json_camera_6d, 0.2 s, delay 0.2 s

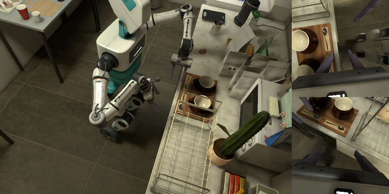R 78 28 1364, 44 49 75, 3 83 -56, 121. L 207 -125 1448, -12 72 68, -95 -27 12, 62. Base. Camera 1238, 6 -57 -82
{"right": {"position": [0.078, 0.028, 1.364], "rotation": [0.896, -0.272, -0.350, 0.033, 0.829, -0.559], "gripper": 0.121}, "left": {"position": [0.207, -0.125, 1.448], "rotation": [-0.275, 0.635, -0.722, -0.954, -0.275, 0.121], "gripper": 0.062}, "base": [0.000, 0.000, 0.000]}

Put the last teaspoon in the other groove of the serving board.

{"right": {"position": [0.077, 0.028, 1.364], "rotation": [0.897, -0.272, -0.350, 0.032, 0.828, -0.560], "gripper": 0.121}, "left": {"position": [0.191, -0.150, 1.454], "rotation": [-0.275, 0.640, -0.718, -0.953, -0.282, 0.113], "gripper": 0.100}, "base": [0.000, 0.000, 0.000]}
